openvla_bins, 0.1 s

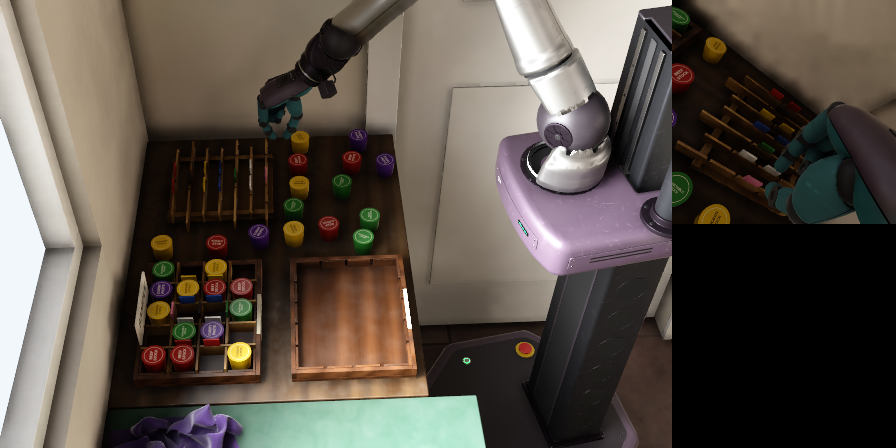R -108 -175 1724, -3 70 72, -100 2 -5, 3, tips 15 33 124, 16 60 125, 6 43 74, -10 40 66, -21 39 60. Base. Camera 1287, 0 -69 -72

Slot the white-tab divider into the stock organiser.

119 137 135 128 129 130 13 128 128 128 128 128 128 128 128 128 128 128 128 128 128 128 128 128 128
